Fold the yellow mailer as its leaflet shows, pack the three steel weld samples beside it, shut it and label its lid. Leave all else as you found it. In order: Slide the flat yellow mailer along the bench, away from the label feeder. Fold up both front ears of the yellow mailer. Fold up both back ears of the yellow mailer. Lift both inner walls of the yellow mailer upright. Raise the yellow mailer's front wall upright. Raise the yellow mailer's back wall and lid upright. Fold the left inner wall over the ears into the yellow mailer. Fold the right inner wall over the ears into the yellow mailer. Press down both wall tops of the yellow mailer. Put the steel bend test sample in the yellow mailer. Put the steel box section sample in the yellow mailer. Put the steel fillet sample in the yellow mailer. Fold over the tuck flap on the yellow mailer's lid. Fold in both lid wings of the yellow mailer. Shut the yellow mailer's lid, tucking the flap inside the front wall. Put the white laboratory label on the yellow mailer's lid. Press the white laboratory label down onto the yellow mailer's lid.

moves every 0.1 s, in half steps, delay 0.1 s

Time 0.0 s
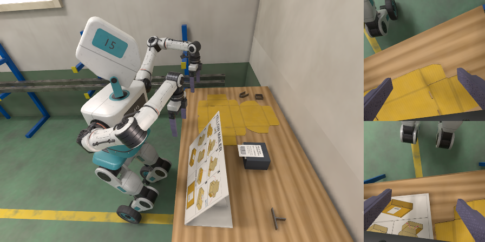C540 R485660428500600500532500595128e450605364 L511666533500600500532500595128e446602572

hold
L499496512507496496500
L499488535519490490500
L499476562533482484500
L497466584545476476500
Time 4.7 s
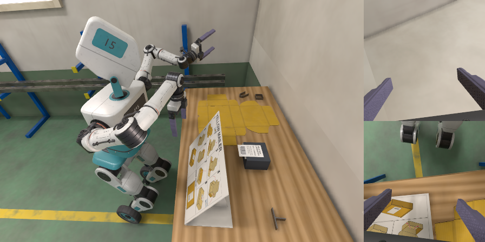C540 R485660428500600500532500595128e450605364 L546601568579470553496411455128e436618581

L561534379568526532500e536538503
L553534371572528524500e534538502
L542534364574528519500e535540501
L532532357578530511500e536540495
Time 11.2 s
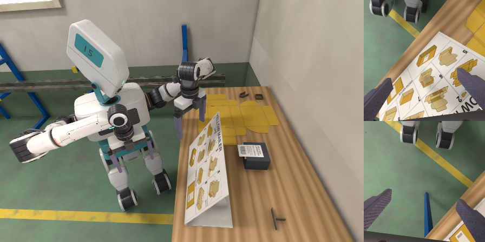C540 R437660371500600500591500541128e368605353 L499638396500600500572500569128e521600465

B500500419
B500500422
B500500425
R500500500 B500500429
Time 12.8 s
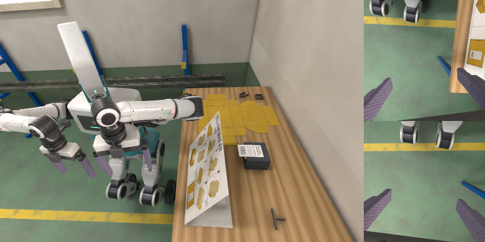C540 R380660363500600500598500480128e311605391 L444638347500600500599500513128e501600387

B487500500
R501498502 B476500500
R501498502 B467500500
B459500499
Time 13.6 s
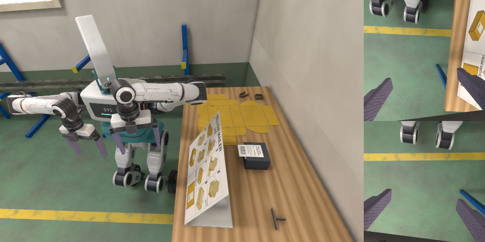C540 R386660392500600500598500480128e317605417 L451638376500600500599500513128e506600412

B433500499
B432500499
B432500499
B433500500
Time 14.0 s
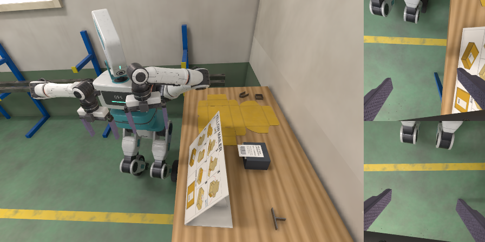C540 R392660420500600500598500479128e323605445 L456638405500600500599500513128e512600440

B436500500
B441500499
B446500499
B453500500
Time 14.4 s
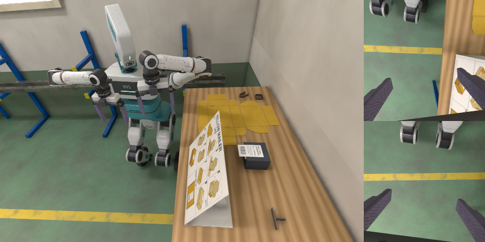C540 R398660447500600499598500479128e329605473 L462638431500600500599500513128e518600467

B460500500
B469500500
B478500500
B488500500
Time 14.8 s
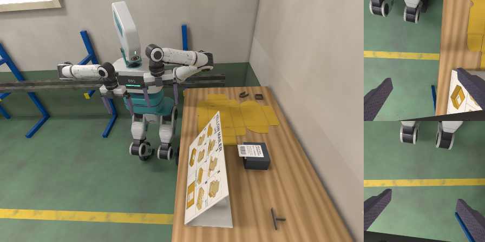C540 R401660463500600499598500479128e333605490 L466637447500600500599500513128e522600485

hold
B500500505
B500500512
B500500520
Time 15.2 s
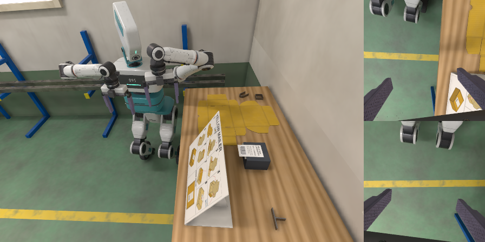C540 R402660464500600500598500480128e333605493 L467638449500600500599500514128e523600488

B500500527
B499500534
R502500500 L502500500 B499500541
B500500547
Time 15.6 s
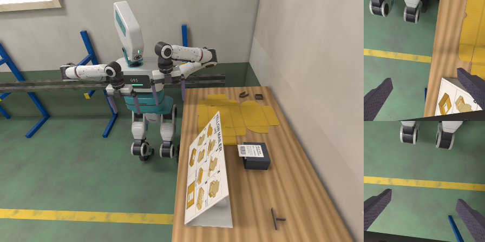C540 R410660463500600500599500489128e339605487 L476638454500600500597500523128e528600496

L502500500 B500500553
L500500500500498500500 B500500558
B500500563
R502500500 L502500500 B500500568
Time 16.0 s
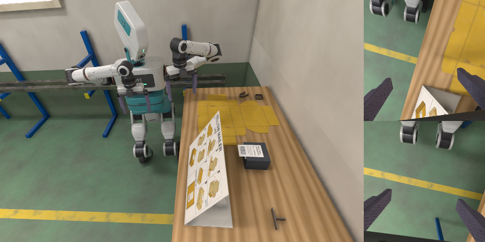C540 R426660464500600500600500505128e351605475 L493638465500600500592500539128e536601515

B500500572
B500500576
B500500578
B500500580
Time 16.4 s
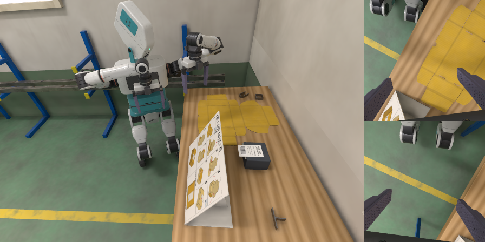C540 R447660468500600500596500527128e370605462 L511638484500600500581500559128e543601541

B500500582
B500500584
B500500584
B500500583
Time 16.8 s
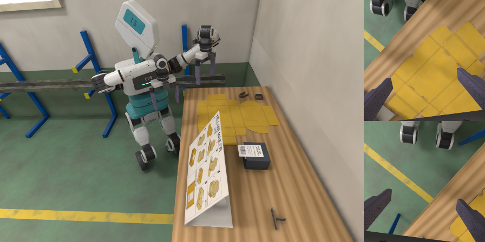C540 R468660478500600500586500551128e395605454 L527638510500600500564500577128e542601573

B500500582
B500500581
B500500578
B500500575
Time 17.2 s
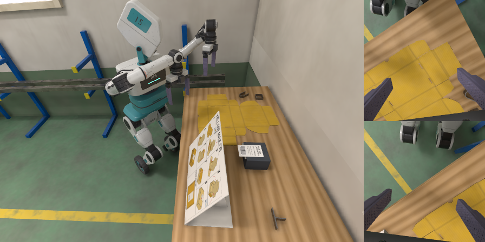C540 R486660493500600500571500570128e422605451 L535638538500600500543500590128e534601603

B500500572
B500500568
B500500563
B500500558
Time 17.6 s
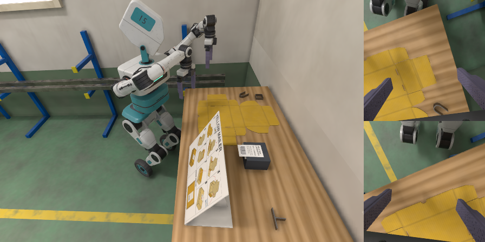C540 R498660509500600500554500584128e445605454 L536638563500600500522500597128e521601628

B500500553
B500500547
R500500498 L500500498 B500500541
B500500534
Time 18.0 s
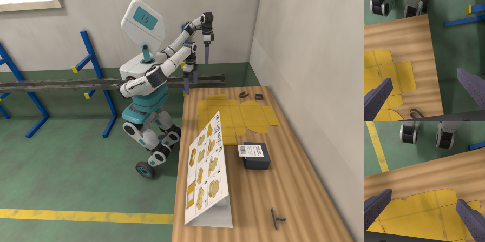C540 R504660522500600500541500591128e461605460 L533638582500600500507500600128e508601644

B500500527
B500500520
B500500512
R499500498 L499500498500502500500 B500500505
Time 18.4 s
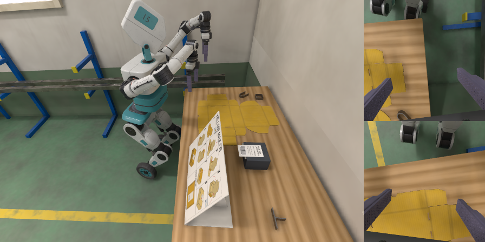C540 R507660528500600500534500594128e469605464 L531638590500600500499500600128e501601651

hold
L500500498
hold
hold
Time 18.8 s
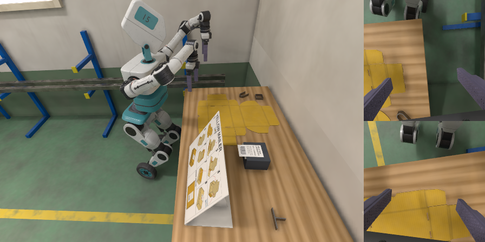C540 R507660528500600500533500594128e470605464 L531638590500600500500500600128e500601651

hold
R512510478500496500460 L503516480500500500460
R526522453500494500460 L507534456500500500460
R542536424500490500460 L514554429500502500460
R553542406500486500500 L516566413500502500460
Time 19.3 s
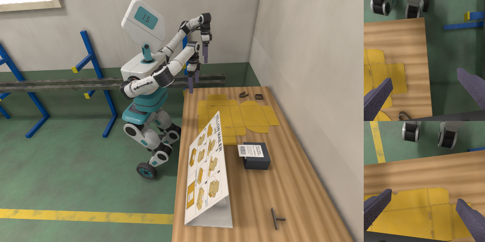C540 R510662523500600500531500595128e469607461 L532641586500600500500500600121e502601649

R557546395500486500460 L518572405500502500460e535496437
R557548395500486500460 L518574403498502500469e534498430
R557548397500486500466 L518574405498502500500
R559548397499486498500 L518574405499502498500
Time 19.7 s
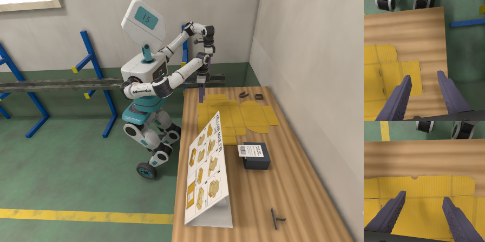C540 R521672502500600501521500598063e468617451 L536656566499600501502499600050e510600635

R559548395499486498500 L518574403499502498500
R557550397498486500500 L518574403498502500500
R553560406498486500500 L518574405498502500500e522524411
R544570422499488498500 L519576408
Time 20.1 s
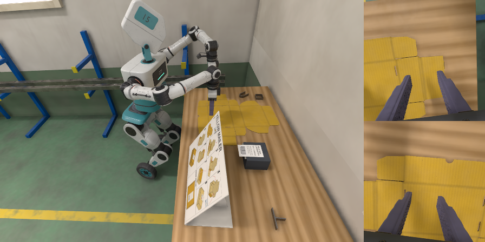C540 R534683479499600501510500599050e467625447 L539672545499600501503499600050e517604617

R526562455 L517582418499502498500
R510544486e502510499 L513588433
R501520502 L510570461
L505544487
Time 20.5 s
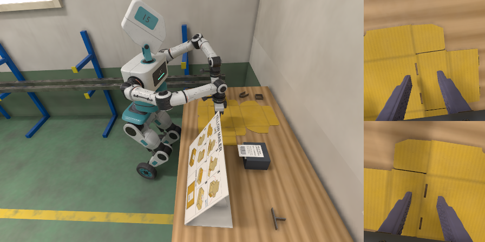C540 R540696468499600500505500600050e469631447 L542690528499600501504499600050e521613599

L502520499
hold
hold
hold
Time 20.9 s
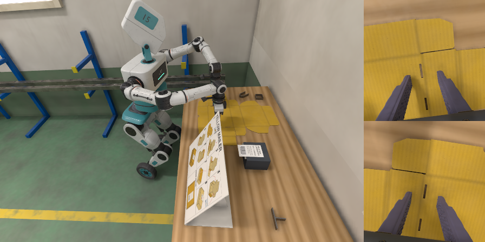C540 R540697469500600500505500600050e468631446 L543696526500600500504500600050e522616597

R500518498 L500518500
R501534496500498500500 L499536498
R500534498 L500534498500502502500
R500520500 L500520498
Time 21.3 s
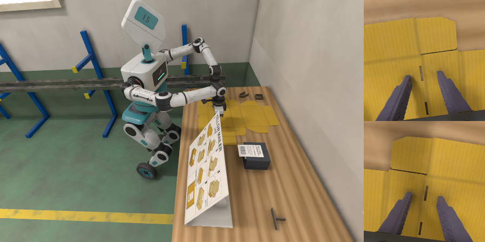C540 R540701468500600500504500600050e468632446 L543701526500600500505500600050e523618597

R500508500 L500510500
R500508502
R494508509501502502500 L498508508500502500500
R483508516501506502500 L494508515500504500500
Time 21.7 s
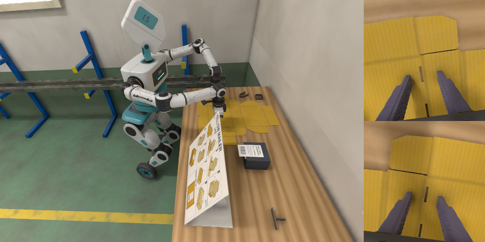C540 R540702468501600500504500600050e468633446 L543702526500600500505500600050e523619596

R470508530500510500500 L491508529500510500500
R461508542500514500500 L490508541500514502500
R449508553501518502500 L487508550500518502500e502492548
R444508560501520502500 L486508556502520500500
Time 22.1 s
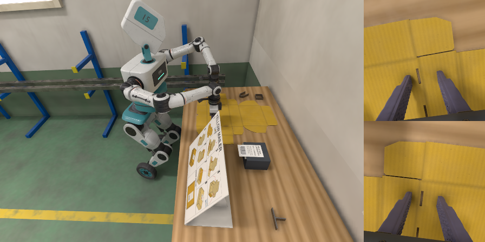C540 R534702475501600500513500599050e466633443 L541702532500600499513501599050e524618602

R441508563501520502500 L485508558502520500500
R443508564501520502500 L483508558500520502500
R448508559501518502500 L487508552500518502500
R454508550501516502500 L488508547502516500500
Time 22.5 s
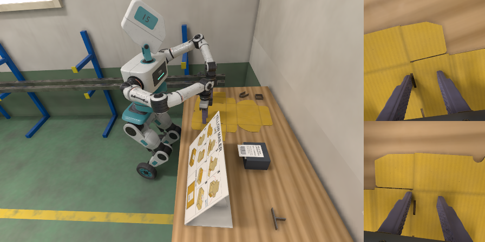C540 R522702488501600500527500596050e463631441 L538702543500600499528501596050e523616614

R466508537501512502500 L491508535502512500500
R477508525501508504500 L494508523501508502500
R488508516 L497508514
R494506507
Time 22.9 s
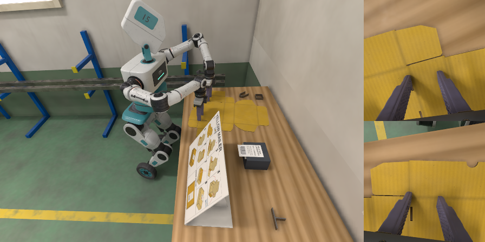C540 R516702495501600500535500594049e463630441 L536702548500600499536501593050e522616620

R498496501 L499498506
R494484500502500500500 L496484509
R475462494 L486462523
R448448487504500499500 L470448544496500501500e477474560
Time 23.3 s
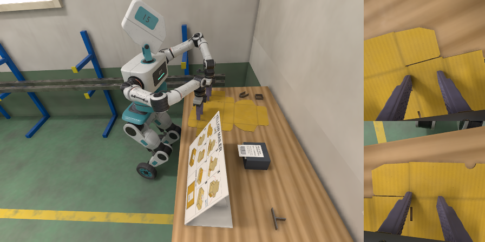C540 R515700495500600501535499594050e463630441 L535700550499600499536501593050e522616622

R420464480507500498500 L454464569493500502500e467482589
R407488477509500498500 L445488579493500504500
R422498480506500500500 L452500566495500505500
R448500487504500501500 L470502544497500503500
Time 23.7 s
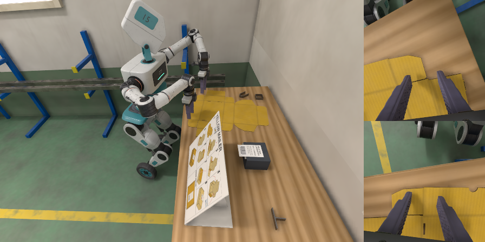C540 R498694490503600505535494594050e450628431 L525694564498600494536506593050e516613639

R475502494502500500500 L486502523
R492502498
hold
L500502500500500500500
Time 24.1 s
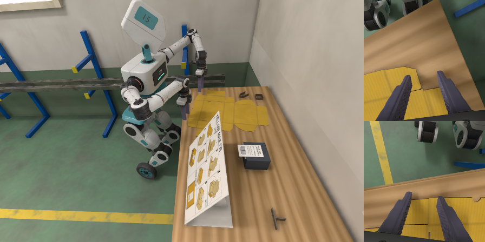C540 R493694489503600507535493594050e443629427 L523694568497600493536507593050e512615646

hold
L500500500
R502500499 L500500494500498500500
R522502495498496501500 L497502470502494499500
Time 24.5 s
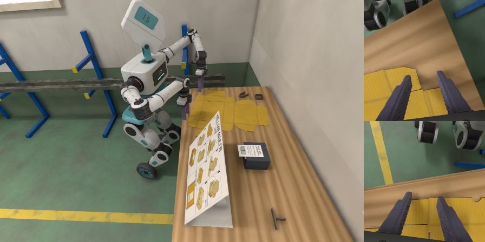C540 R493694489503600507535493594050e443629427 L523694568497600493535507593050e512615646

R543506492495490503500e532492518 L492504442504490499500
R565512489493486502500 L488506415509486498500
R571514487491484502500 L485510403509484496500e527470377
R550528490493488502500 L488526423507488498500e519486402
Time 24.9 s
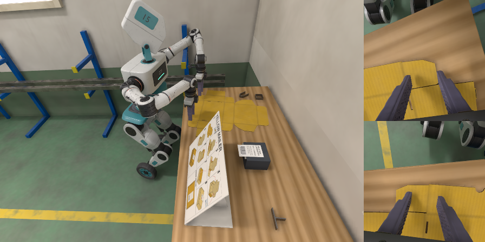C540 R504695488500600503527497596050e450628431 L521695554499600498527502596050e517611632

R526540496496494499500 L492542457502492499500
R510536500 L498538483
R502522500 L501524496
R498512501 L500510502
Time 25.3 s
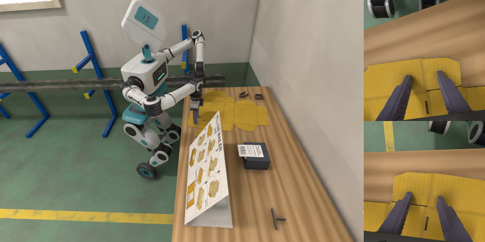C540 R509702487500600500523500597050e455631434 L519702546500600501522499597050e521611617

R494508507500502500500 L499506506500502500500
R483508518500506502500 L500506516500506500500
R473508534501512502500 L499506531500512502500
R463508548500516502500 L499506543501516502500
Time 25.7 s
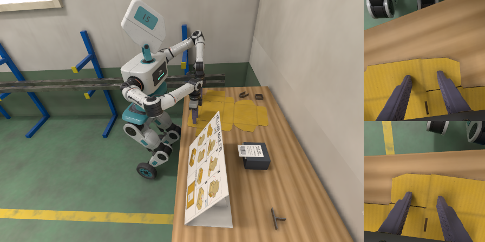C540 R507702489500600500526500597050e456631434 L519702547501600500525500597050e521612618

R459508558500518502500 L498508549502520500500
R456508559501518502500 L498508549500520500500
R462508552501518502500 L499506545500518500500
R471508540501514502500 L502508533502514500500
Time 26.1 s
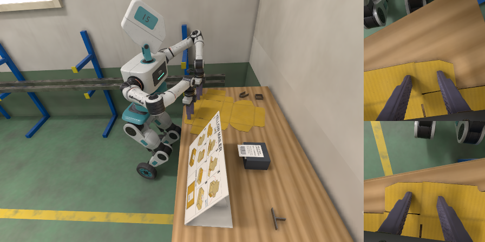C540 R499702500501600500538500592050e458630436 L519702556500600499538501592050e520613628

R483508527501508502500 L500508523502508500500e494498515
R488508516
R494506507 L500504508
R497496503 L500496506
